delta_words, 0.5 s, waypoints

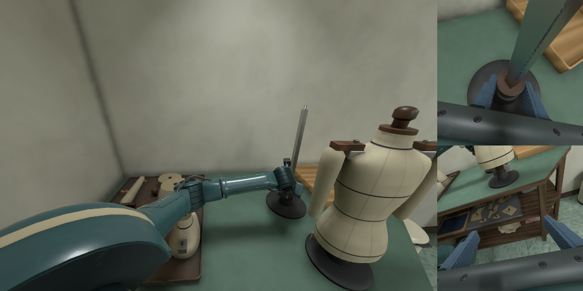R 428 421 -100, -12 42 90, 99 9 9, 110. L 298 430 520, 43 70 57, 80 0 -61, 43. Base. Head 44 23. Camera 1229, 0 39 92, 100 0 0

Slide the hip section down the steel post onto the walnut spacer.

R right 0 L down 1 tipaway 0 open 15 B500500500
